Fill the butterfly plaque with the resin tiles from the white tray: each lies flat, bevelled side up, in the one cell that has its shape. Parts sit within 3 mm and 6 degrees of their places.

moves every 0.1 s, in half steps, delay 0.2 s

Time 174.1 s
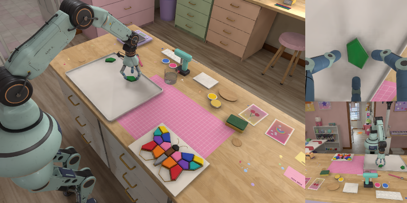C545 R476710518500600499588501548063t500461646i534520647m466520647e432594467

R502502501t500505500i495497500m504497500
R502514501
R501526498i495497500m505497500
R500528497t500505500i495497500m505497500
R498522499i495497500m505498500
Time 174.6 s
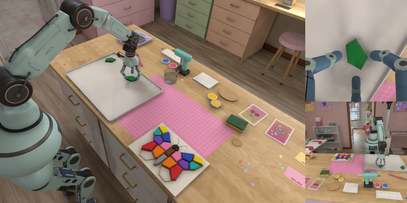C545 R476711518500600500588500548056t500464646i531518647m468518647e432595468

R500512500t500504500i495497500m505497500
Rt500504500i495497500m505497500
Rt500501500i498499499m502499499
Rt500504499i493497498m505497498
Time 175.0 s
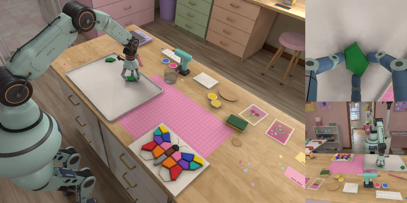C545 R476716518500600500588500548046t500469646i526515647m473515647e433598469

Rt500507497i489494495m509495496
Rt500509497i487493495m511494496
Ri488493495m511495496
R500498500t500507498
R500484500
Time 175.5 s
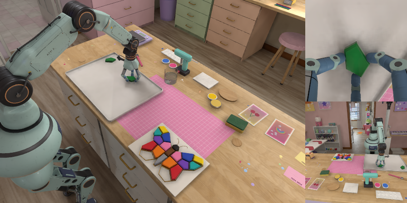C545 R476716518500600500588500548042t500471646i525514646m474514646e433598468

R500468500
R503464490
R505472474501502498500
R511480447
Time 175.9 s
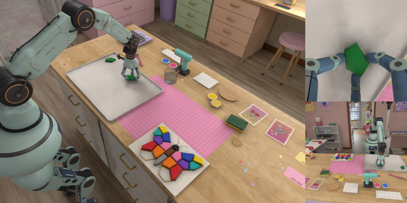C545 R476712518500600500588500548042t500471646i525514646m475513646e432596468

R514486420503504500500
R519488398504506498500i489493496m511497497
R521488385504506498500
R523490379504506498500
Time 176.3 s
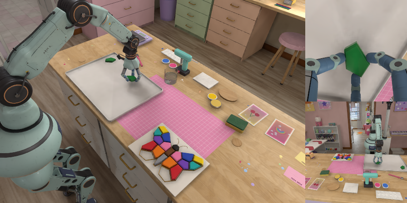C545 R479708507501600502589499546042t500471646i525514646m475513646e432588461

R523492376504506498500
R522492378504506498500
R523494379504506498500
R523496379504506498500
